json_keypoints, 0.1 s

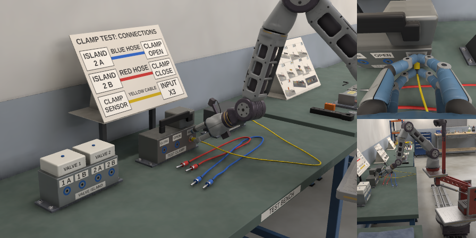R 882 63 70, 82 -14 -55, -17 -98 0, 0, tips 18 -3 145, 18 6 145, -18 10 146, -18 -8 146. Base. Camera 185 1427 620, 47 -83 -31, -87 -49 1
{"arm": {"points": [782.9, 80.0, 135.6, 883.3, 72.5, 69.6, 879.8, 52.8, 69.5], "thumb": [18.4, -2.8, 144.8], "index": [18.4, 5.9, 145.4], "middle": [-18.4, 9.8, 146.4], "ring": [-18.4, -8.1, 146.1]}, "base": [0.0, 0.0, 0.000]}

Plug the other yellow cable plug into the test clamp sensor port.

{"arm": {"points": [785.2, 79.9, 133.5, 887.1, 72.3, 69.8, 883.6, 52.6, 69.7], "thumb": [18.4, 29.0, 121.0], "index": [18.4, -39.1, 105.7], "middle": [-18.4, -39.0, 105.5], "ring": [-18.4, 39.0, 105.2]}, "base": [0.0, -0.1, 0.000]}
